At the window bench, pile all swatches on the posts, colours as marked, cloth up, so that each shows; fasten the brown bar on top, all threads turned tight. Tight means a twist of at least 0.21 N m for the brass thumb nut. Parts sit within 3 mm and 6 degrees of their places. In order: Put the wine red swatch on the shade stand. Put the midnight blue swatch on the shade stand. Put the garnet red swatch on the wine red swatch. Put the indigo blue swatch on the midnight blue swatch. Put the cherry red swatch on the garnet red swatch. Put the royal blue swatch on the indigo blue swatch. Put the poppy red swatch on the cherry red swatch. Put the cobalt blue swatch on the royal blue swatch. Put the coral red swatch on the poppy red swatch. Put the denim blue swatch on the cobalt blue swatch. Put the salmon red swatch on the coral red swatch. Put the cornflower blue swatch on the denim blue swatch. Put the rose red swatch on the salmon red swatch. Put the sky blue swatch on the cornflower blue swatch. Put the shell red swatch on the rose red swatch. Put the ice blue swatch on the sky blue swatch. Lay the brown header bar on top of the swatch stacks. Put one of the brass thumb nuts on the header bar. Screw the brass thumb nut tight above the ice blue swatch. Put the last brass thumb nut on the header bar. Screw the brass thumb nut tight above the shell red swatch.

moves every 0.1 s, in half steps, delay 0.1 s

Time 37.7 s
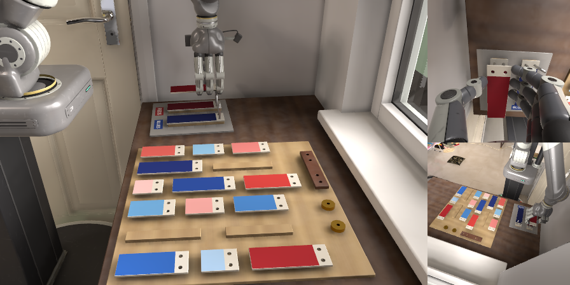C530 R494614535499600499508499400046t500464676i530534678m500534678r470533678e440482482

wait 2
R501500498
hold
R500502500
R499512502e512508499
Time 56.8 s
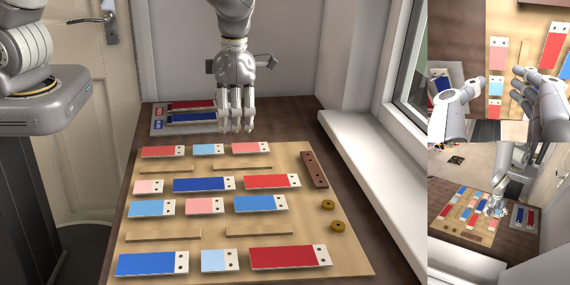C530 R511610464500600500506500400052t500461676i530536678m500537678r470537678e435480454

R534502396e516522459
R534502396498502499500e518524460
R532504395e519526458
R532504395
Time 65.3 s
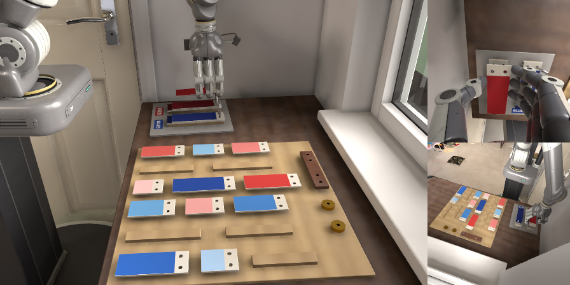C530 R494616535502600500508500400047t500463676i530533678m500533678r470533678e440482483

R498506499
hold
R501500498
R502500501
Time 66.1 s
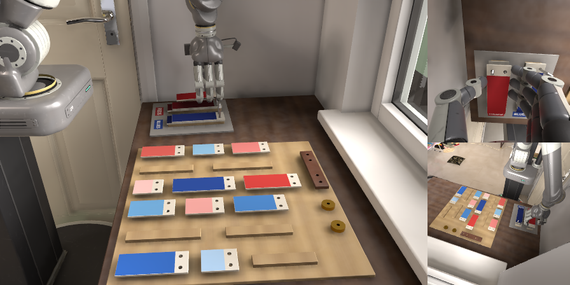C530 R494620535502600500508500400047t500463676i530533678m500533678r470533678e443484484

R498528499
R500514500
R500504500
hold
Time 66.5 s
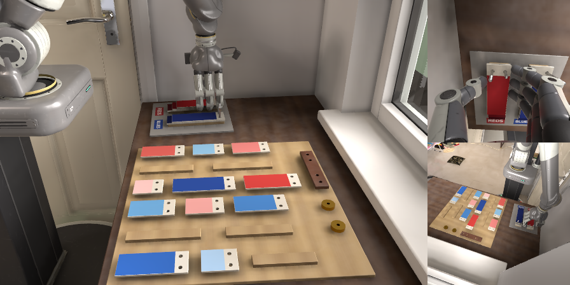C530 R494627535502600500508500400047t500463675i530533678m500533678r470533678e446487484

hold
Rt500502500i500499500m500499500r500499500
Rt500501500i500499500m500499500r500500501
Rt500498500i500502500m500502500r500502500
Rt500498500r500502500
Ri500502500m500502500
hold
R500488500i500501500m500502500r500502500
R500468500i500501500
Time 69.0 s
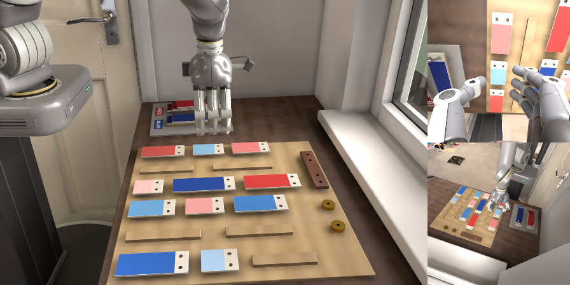C530 R497612465500600499505499400052t500461676i530536678m500537678r470537678e426475458

R506502394500502500500
R504504393
R503512399497502501500
R504526406
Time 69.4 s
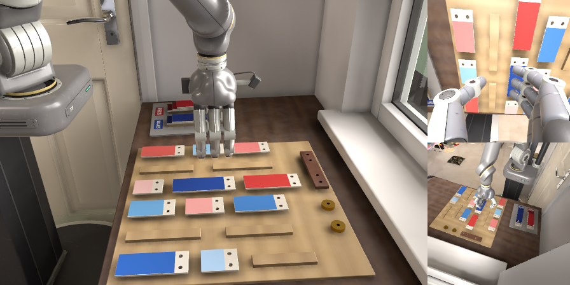C530 R498613441500600500504500400052t500461676i530536678m500537678r470537678e425476450

R504538433
R502544465
R500538491
R499530502
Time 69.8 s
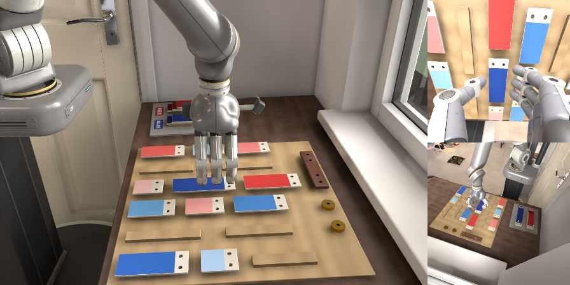C530 R499620429499600499504499400052t500461676i530536678m500537678r470537678e430481442

R499520502e510508489
R500508500
hold
hold
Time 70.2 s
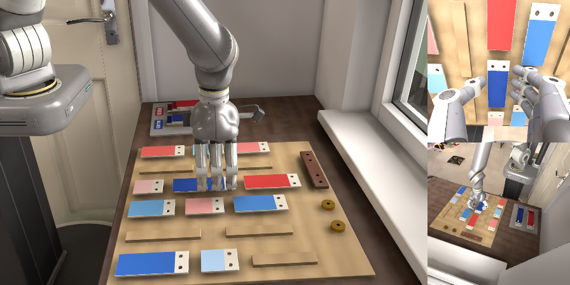C530 R498625429500600498504498400052t500461676i530536678m500537678r470537678e433483440

R506510501
R511520501
R506524501
R502520501
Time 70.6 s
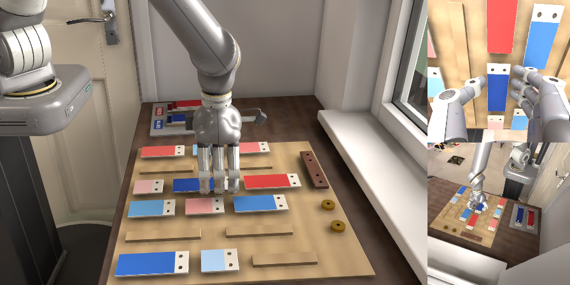C530 R500628429500600498504498400052t500461676i530536678m500537678r470537678e435484440

R499512502
hold
R500504500500500500500
hold
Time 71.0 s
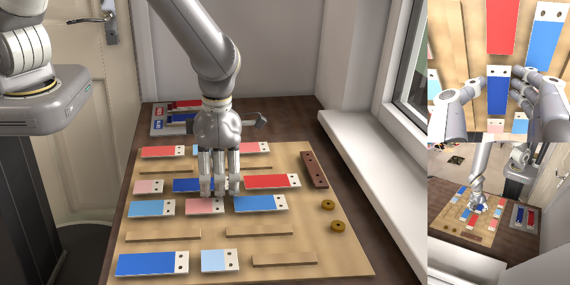C530 R500629429500600499504499400052t500462675i530536678m500537678r470537678e436485439

Rt500499501
Rt500503501i500496500m500496500r500495500
Rt500502500i500499500m500499500r500498500
Rt500505499i500497499m500497499r500497499
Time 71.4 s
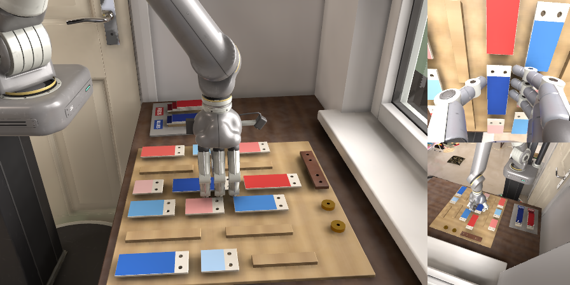C530 R500629429500600499504499400050t500462676i530535678m500535678r470535678e436485439

Rt500505499i500498500m500498500r500497499
R500502500t500505499m500498500
R499494497r500498500
R499482497i500498500m500498500
R500456504
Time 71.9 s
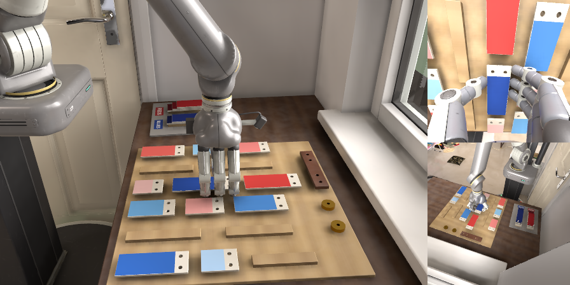C530 R500629429500600499504499400047t500463675i530534678m500534678r470534678e436485439

R500434513t500505499i500497499r500497499
R498426535
R497432561
R496456585502498501500
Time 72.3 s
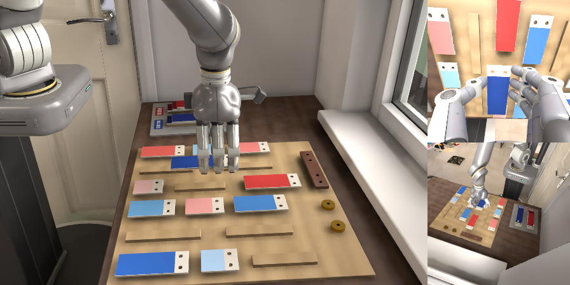C530 R500615435500600498504498400047t500464675i530533678m500534678r470533678e429479445

R495482600
R495496605501498503500e498492530
R496498607e502496528
R494500606500498500500
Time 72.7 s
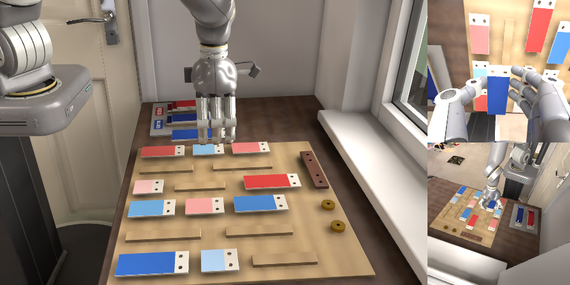C530 R499610457500600499506499400047t500464675i530533678m500534678r470533678e425475454

R496500607
R496498607502498501500
R495498605502498501500
R495500605
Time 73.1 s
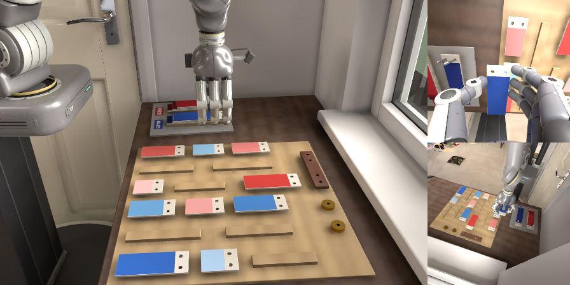C530 R498610480499600499507499400047t500464675i530533678m500534678r470533678e427475461

R494500606503498499500
R495500605e521508526
R496502598e523510525
R497512574e525512521
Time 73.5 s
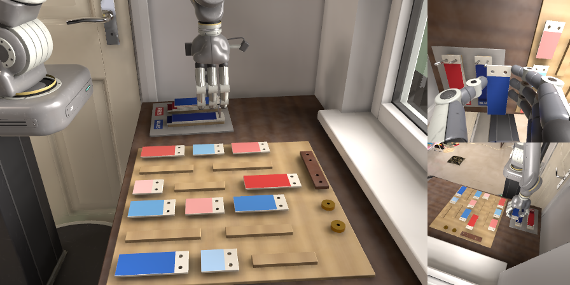C530 R496610504500600499508499400047t500464675i530533678m500534678r470533678e430476468

R497520546
R499516520
hold
hold
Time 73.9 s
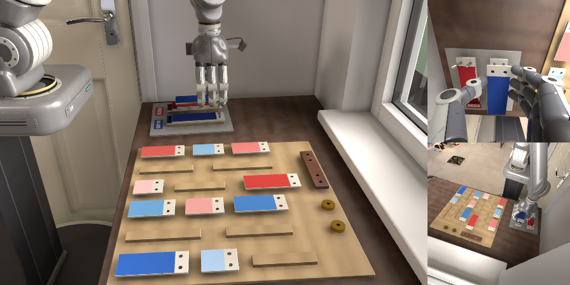C530 R496613512500600499508499400047t500464675i530533678m500534678r470533678e435478472

hold
R500508500500498500500
R500516500498498499500
R500514500
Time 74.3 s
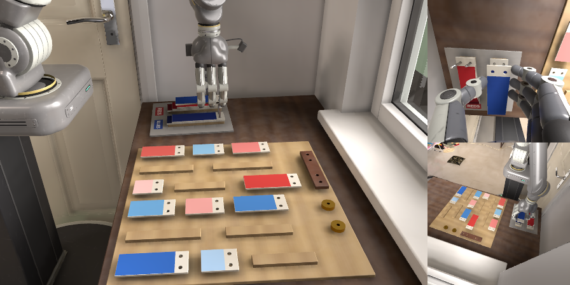C530 R496614512500600500508500400047t500464675i530533678m500534678r470533678e435478472

hold
hold
R501500498
R502502501i500498500m500497499r500498500
hold
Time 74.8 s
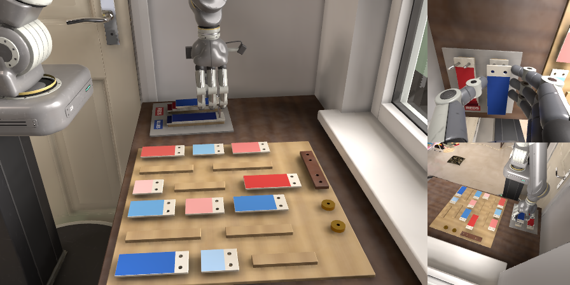C530 R496616512500600499509499400047t500464675i530533678m500534678r470533678e436479472

R499510502
R498520499
R498516499
R500506500
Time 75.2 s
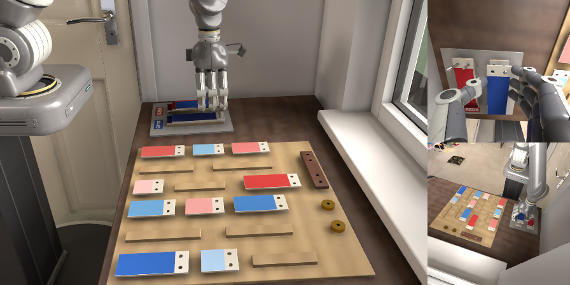C530 R496617512500600499508499400046t500464675i530533678m500533678r470533678e438480473

hold
R501500498
R502500501
R501504503
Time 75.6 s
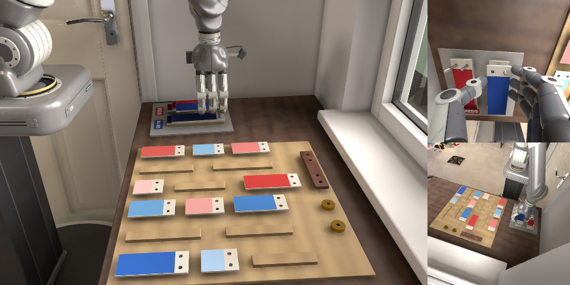C530 R496619512500600499508499400046t500464675i530533678m500533678r470533678e439480473

R499518502
R498532499
R499534497
R500528500
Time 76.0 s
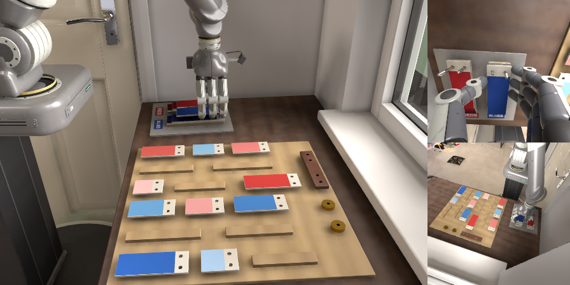C530 R496624512500600499508499400046t500464675i530534678m500533678r470534678e441482474

R500514500
hold
hold
R500500500
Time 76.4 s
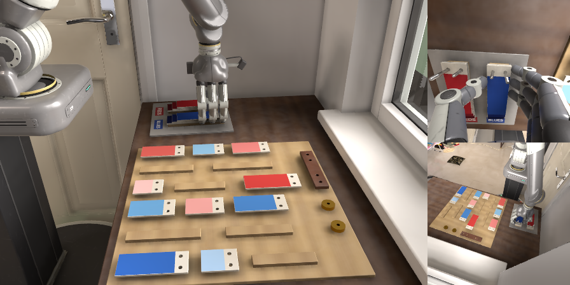C530 R496627512500600499509499400046t500464675i530534678m500533678r470534678e443483474

Rt500503500m500498500r500498500
Rt500501500i500499500m500499500r500499500
Rt500499500i500501500m500501500r500501500
Rt500498500i500502500m500502500r500502500
Ri500502500m500502500r500502500
hold
R500496500i500502500m500501500r500502500
R500480500m500501500
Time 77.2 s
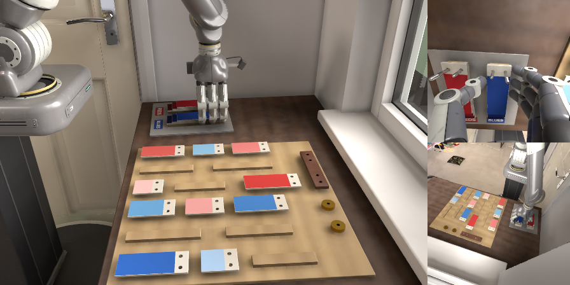C530 R496627512500600499509499400051t500462676i530536678m500535678r470536678e443483474

R501458498r500501500
R501432494m500501500
R507418486
R522440455e470484471
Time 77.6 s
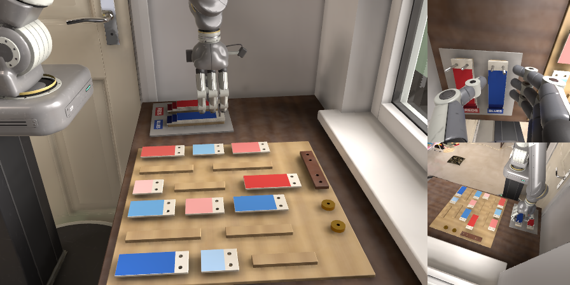C530 R497615511501600499508499400051t500462676i530537678m500536678r470537678e437479473

R540474424
R547498405501502503500
R547504405
R546504407500502500500
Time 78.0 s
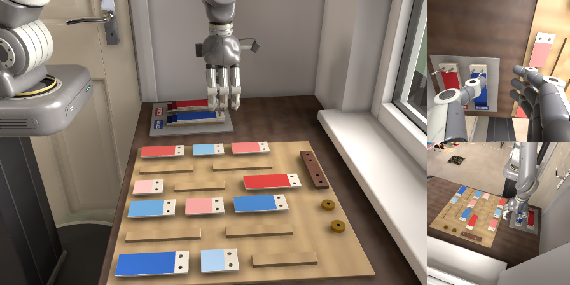C530 R505610495500600499508499400052t500462676i530537678m500537678r470537678e434478466

R546504407498502499500
R546504407498502499500
R546506407
R547506405500502500500e523522458
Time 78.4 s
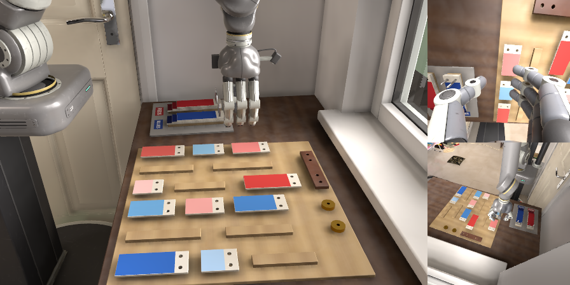C530 R515611474500600499507499400052t500462676i530537678m500537678r470537678e438481459

R545504406e524526456
R546504407498502499500e522526460
R546504407498502499500
R546506407
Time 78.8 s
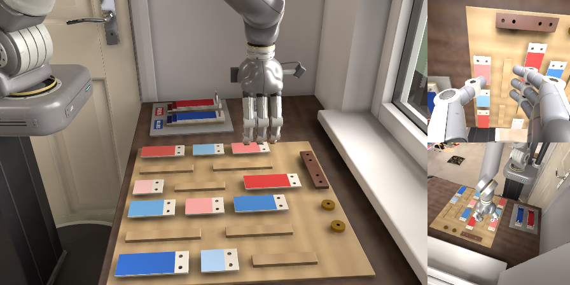C530 R525612454500600499505499400052t500462676i530537678m500537678r470537678e443486450

R545508409498502499500
R541522418
R535536430
R521542459
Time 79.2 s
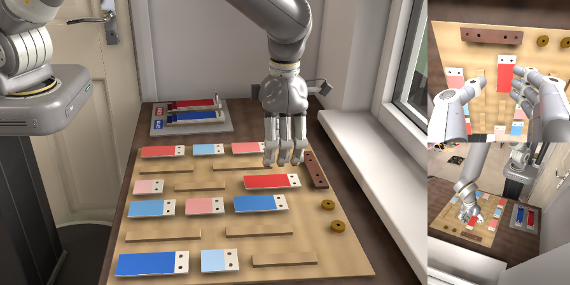C530 R534614436499600499504499400052t500462676i530537678m500537678r470537678e450494442

R507540486
R500532500
R499526502
R500514500
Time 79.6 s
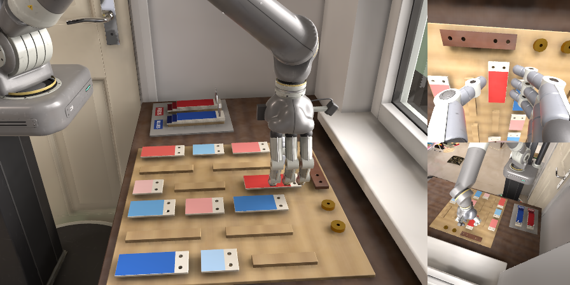C530 R536624431499600498504499400052t500462676i530537678m500537678r470537678e454500439

hold
hold
R499510502e500506491
R499520502500502500500
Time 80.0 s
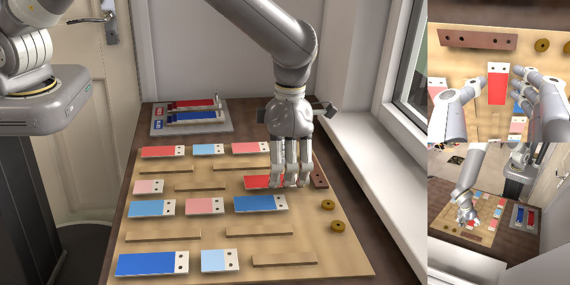C530 R536625431500600498504498400052t500462676i530537678m500537678r470537678e454501439

R500524500
R502520501
R500512500
hold
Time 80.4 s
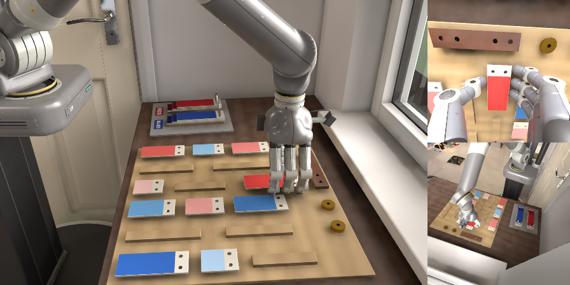C530 R536629431500600499504499400052t500462676i530537678m500537678r470537678e456503437

Rt500499500
hold
Rt500503501i500496500m500496500r500496500
Rt500502500i500499500m500499500r500499500
Rt500505499i500497499m500498499r500497499
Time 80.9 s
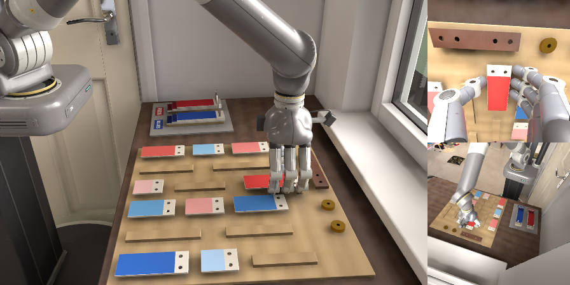C530 R536629431500600499504499400050t500462676i530535678m500535678r470535678e456503437

Rt500505499m500498499r500497499
R499502497i500498500m500498500
R499492497
R498478499r500499500
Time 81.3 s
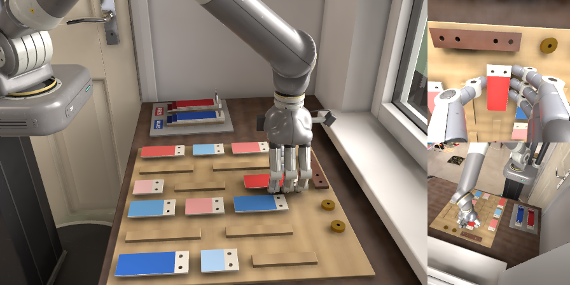C530 R536629431500600499504499400047t500463675i530534678m500534678r470534678e456503437

R499450506t500504500i500498500m500498500r500498500
R496428513
R485426539m500497500r500497500
R471436566502498501500t500505499i500497500
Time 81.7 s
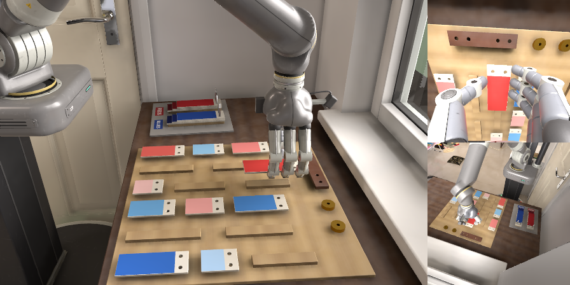C530 R536619432500600498504498400047t500464676i530534678m500534678r470534678e452498440

R463460589
R460484598e475466537
R460498603e480474535
R458500602499498502500e483476538
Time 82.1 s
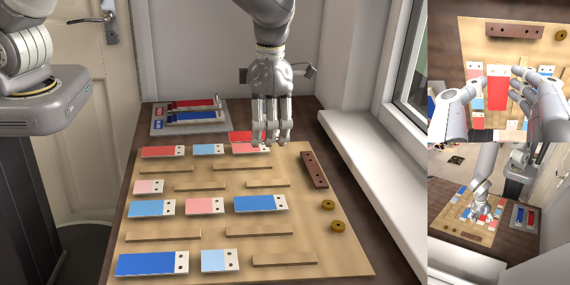C530 R528610453500600499504499400046t500464676i530534678m500534678r470534678e445488448

R458500602
R458500602502498501500
R458500602
R456498601
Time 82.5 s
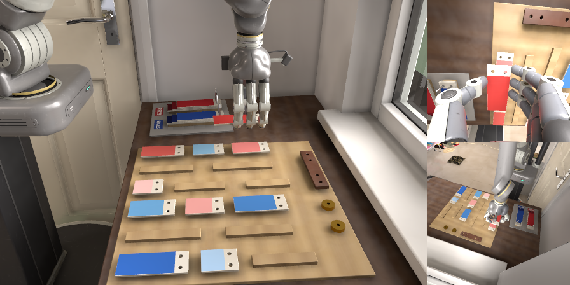C530 R518610476500600499506499400046t500464676i530534678m500534678r470534678e441483457

R458498602
R458498602502498501500
R458500602e494494530
R459500600500498500500
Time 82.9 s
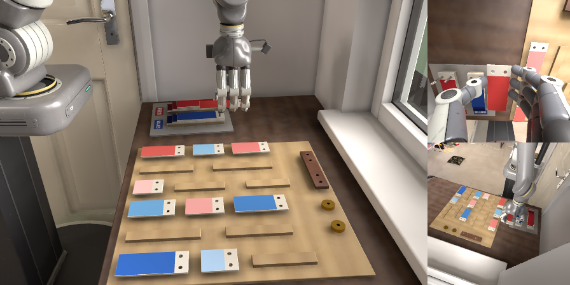C530 R510610495500600499506499400046t500464676i530534678m500534678r470534678e438480466

R459500600
R457500604502498501500
R458500602
R460502594
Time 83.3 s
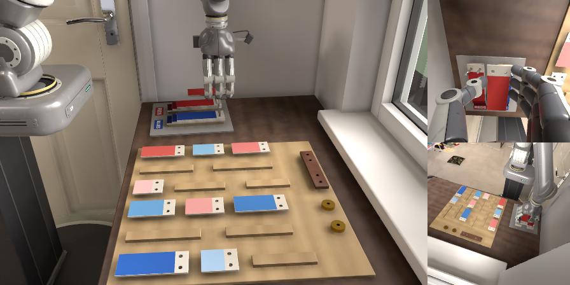C530 R500610521500600499508499400046t500464676i530534678m500534678r470534678e437480475

R470512570
R483520543
R494514517e513508504
Re507504495
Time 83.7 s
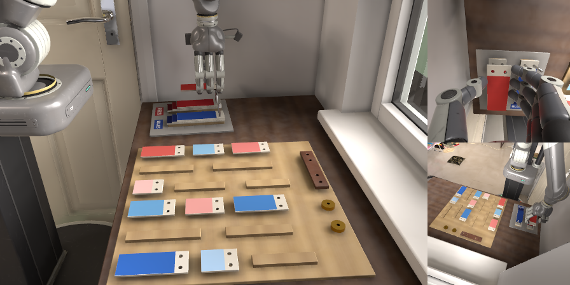C530 R494613535500600499508499400046t500464676i530534678m500534678r470534678e439481482

hold
R500500500
R499502502
R499510502500498500500
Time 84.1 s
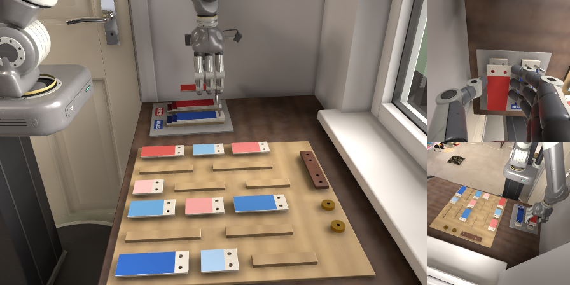C530 R494613535500600500508500400046t500464676i530534678m500534678r470534678e440481481

R500516500
R500512500
hold
hold
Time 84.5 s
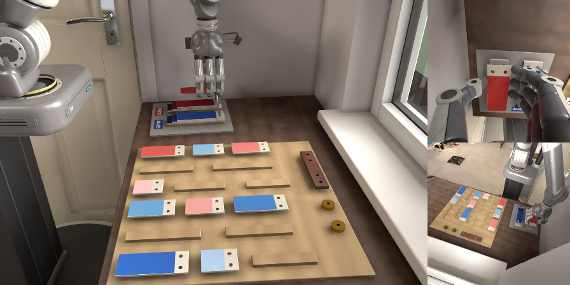C530 R494616535500600500509500400046t500464676i530534678m500534678r470534678e441482482

R501502498
hold
R502502501
R499510502
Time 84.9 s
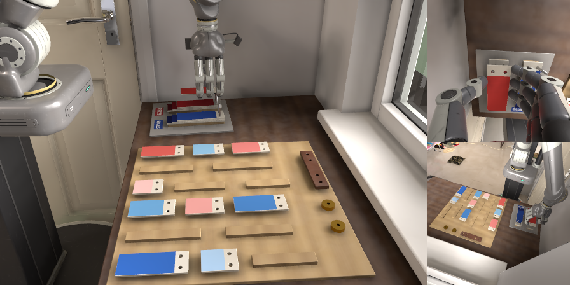C530 R494616535500600500509500400046t500464676i530534678m500534678r470534678e441483482

R498520499
R498516499
R500506500501500498500
hold
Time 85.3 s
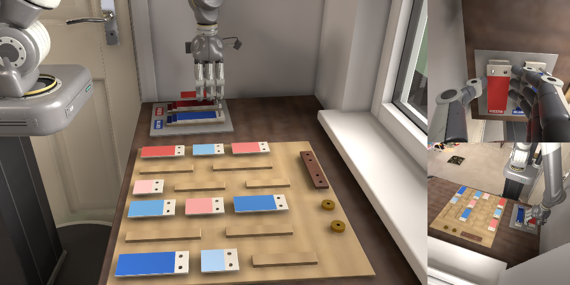C530 R494619535500600500509500400046t500464676i530534678m500534678r470534678e443484483

R501500498
R503500499i500497499m500496499
R502502501
R499516502
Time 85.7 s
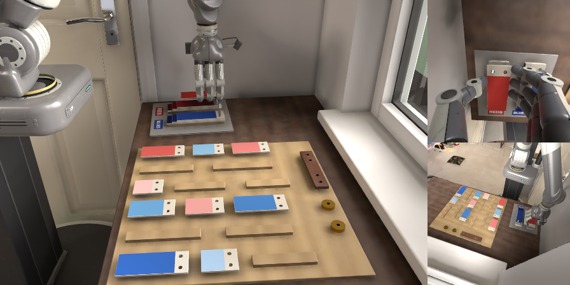C530 R494619535500600500509500400046t500464676i530533678m500533678r470534678e443484483

R498528499
R500530500
R500522500
R500512500
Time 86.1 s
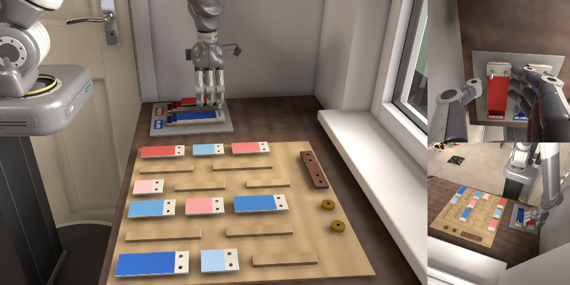C530 R494625535500600500509500400046t500464676i530533678m500533678r470534678e445486484

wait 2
Rt500504499i500498499m500498499
Rt500501500i500499500m500499500r500499500
Rt500499500i500501500m500501500r500501500
Rt500498500i500502500m500502500r500502500
Rt500498500i500503500m500503500r500503500
Rt500498500i500502500m500502500
R500496500t500499500
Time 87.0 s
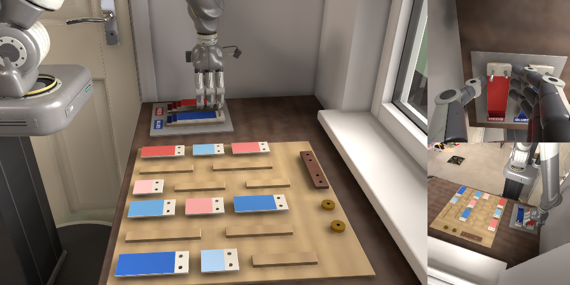C530 R494626535500600500509500400051t500462676i530536678m500536678r470536678e446486484

R500480500i500501500m500501500
R501460498
R500434491
R498420477
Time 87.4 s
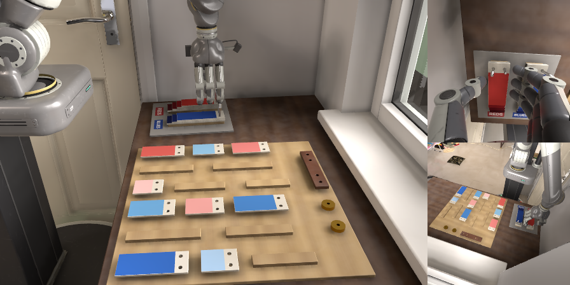C530 R494621535500600500509500400052t500461676i530536678m500537678r470537678e444484483

R492442445e454468462
R489478410
R490498394499500502500
R488502394
